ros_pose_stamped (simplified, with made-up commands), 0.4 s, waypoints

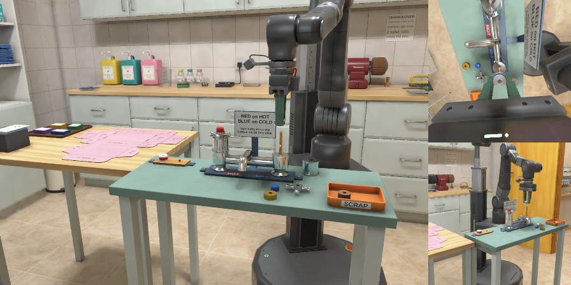R 373 -295 984, 0 0 -100, -91 42 0, 27. Camera 1239 -562 1175, -96 10 -27, 11 99 -3
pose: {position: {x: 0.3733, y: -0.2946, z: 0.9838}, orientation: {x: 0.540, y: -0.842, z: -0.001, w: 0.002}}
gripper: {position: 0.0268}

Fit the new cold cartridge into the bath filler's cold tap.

pose: {position: {x: 0.3758, y: -0.2908, z: 0.9598}, orientation: {x: 0.545, y: -0.838, z: 0.000, w: 0.000}}
gripper: {position: 0.0158}
